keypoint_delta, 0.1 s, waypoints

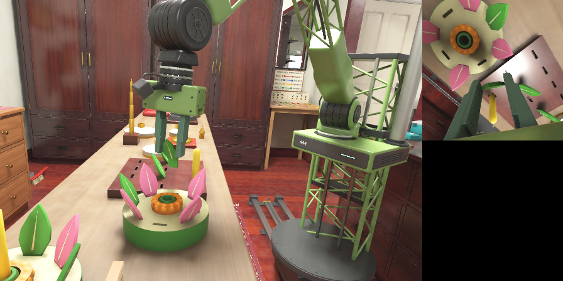R -72 168 510, -5 100 -3, -94 -3 35, 34. Base. Camera 1077, 2 25 97, 100 -7 0

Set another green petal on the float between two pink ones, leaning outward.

R506497492503499509507501490 B500500500
